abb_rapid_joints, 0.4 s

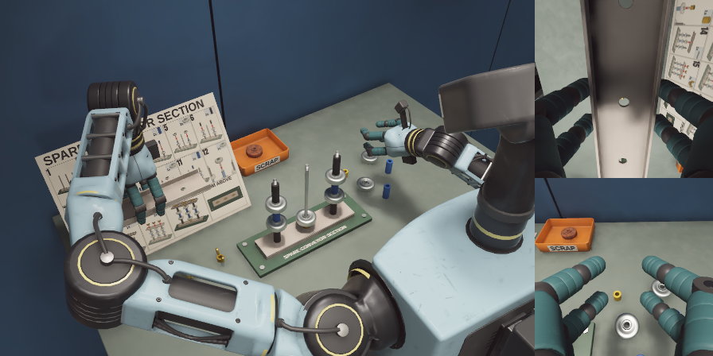R joints 10 36 -20 132 7 -67 126, 546 -199 182, 89 8 -44, 8 -100 -1, 30, tips 19 -23 131, 19 23 131, -19 23 131, -19 -23 131. L joints 126 60 -114 86 -73 98 29, 495 364 276, 0 0 -100, 100 9 0, 50, tips 18 33 131, 19 -33 131, -19 -33 131, -19 33 131. Torso joints 725. Base. Camera -211 439 941, 67 -31 -68, -45 -89 -4
T_ROB_R: MoveAbsJ [9.5,36.1,-19.5,132.0,6.7,-67.4,126.4], vmax, fine, tool0;
T_ROB_R: g_MoveTo 30.1;
T_ROB_R: Set_thumb [18.6,-23.1,131.1];
T_ROB_R: Set_index [18.6,23.3,131.0];
T_ROB_R: Set_middle [-18.6,23.3,131.2];
T_ROB_R: Set_ring [-18.6,-23.1,131.4];
T_ROB_L: MoveAbsJ [125.6,59.9,-114.3,86.4,-73.3,98.2,29.2], vmax, fine, tool0;
T_ROB_L: g_MoveTo 49.7;
T_ROB_L: Set_thumb [18.0,33.2,130.9];
T_ROB_L: Set_index [18.6,-32.7,130.7];
T_ROB_L: Set_middle [-18.6,-33.0,130.6];
T_ROB_L: Set_ring [-18.6,32.8,130.8];
Set_torso [724.6];
Set_base [0.0,0.0,0.0];

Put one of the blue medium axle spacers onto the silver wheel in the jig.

T_ROB_R: MoveAbsJ [0.2,41.9,-14.1,117.4,9.4,-44.1,125.5], vmax, fine, tool0;
T_ROB_R: g_MoveTo 30.4;
T_ROB_R: Set_thumb [18.6,-23.3,131.1];
T_ROB_R: Set_index [18.6,23.4,131.5];
T_ROB_R: Set_middle [-18.6,23.3,131.6];
T_ROB_R: Set_ring [-18.6,-23.4,131.4];
T_ROB_L: MoveAbsJ [125.7,59.8,-114.2,86.4,-73.3,98.3,29.3], vmax, fine, tool0;
T_ROB_L: g_MoveTo 35.1;
T_ROB_L: Set_thumb [18.5,14.1,126.9];
T_ROB_L: Set_index [19.6,-2.8,121.7];
T_ROB_L: Set_middle [-17.6,-2.9,121.6];
T_ROB_L: Set_ring [-17.6,2.0,119.9];
Set_base [0.1,0.1,0.0];
